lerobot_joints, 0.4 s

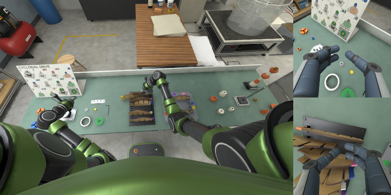R joints -11 20 72 45 -88 82, 584 -29 92, 11 12 -99, 28 -96 -8, 10, tips 0 -13 144, 12 14 145, -12 14 145. L joints 51 -8 121 53 -81 61, 458 506 256, 63 44 -64, 57 -82 0, 13, tips 0 15 145, 12 -14 146, -12 -14 146. Torso joints 834. Base. Camera 97 -3 921, 46 -3 -89, -6 -100 0
{"right_j1.pos": -11.1, "right_j2.pos": 19.9, "right_j3.pos": 71.5, "right_j4.pos": 45.2, "right_j5.pos": -88.4, "right_j6.pos": 82.3, "right_grip.pos": 8, "right_thumb_x.pos": 0.0, "right_thumb_y.pos": -13.0, "right_thumb_z.pos": 143.6, "right_index_x.pos": 11.5, "right_index_y.pos": 13.7, "right_index_z.pos": 145.2, "right_middle_x.pos": -11.5, "right_middle_y.pos": 13.7, "right_middle_z.pos": 145.0, "left_j1.pos": 51.5, "left_j2.pos": -8.2, "left_j3.pos": 121.5, "left_j4.pos": 52.6, "left_j5.pos": -81.2, "left_j6.pos": 61.4, "left_grip.pos": 10, "left_thumb_x.pos": 0.0, "left_thumb_y.pos": 15.5, "left_thumb_z.pos": 145.1, "left_index_x.pos": 11.5, "left_index_y.pos": -14.4, "left_index_z.pos": 146.4, "left_middle_x.pos": -11.5, "left_middle_y.pos": -14.4, "left_middle_z.pos": 146.4, "t1.pos": 834.1, "forward.pos": 0.0, "left.pos": 0.0, "turn_left.pos": 0.0}

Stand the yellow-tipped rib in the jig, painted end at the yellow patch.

{"right_j1.pos": -15.1, "right_j2.pos": 24.0, "right_j3.pos": 68.5, "right_j4.pos": 46.6, "right_j5.pos": -98.6, "right_j6.pos": 50.6, "right_grip.pos": 1, "right_thumb_x.pos": 0.0, "right_thumb_y.pos": -10.1, "right_thumb_z.pos": 143.2, "right_index_x.pos": 11.5, "right_index_y.pos": 10.9, "right_index_z.pos": 145.3, "right_middle_x.pos": -11.5, "right_middle_y.pos": 11.0, "right_middle_z.pos": 145.0, "left_j1.pos": 51.5, "left_j2.pos": -8.2, "left_j3.pos": 121.5, "left_j4.pos": 52.6, "left_j5.pos": -81.2, "left_j6.pos": 61.4, "left_grip.pos": 10, "left_thumb_x.pos": 0.0, "left_thumb_y.pos": 15.7, "left_thumb_z.pos": 145.2, "left_index_x.pos": 11.5, "left_index_y.pos": -14.0, "left_index_z.pos": 146.2, "left_middle_x.pos": -11.5, "left_middle_y.pos": -14.0, "left_middle_z.pos": 146.2, "t1.pos": 834.1, "forward.pos": 0.1, "left.pos": -0.2, "turn_left.pos": 0.0}
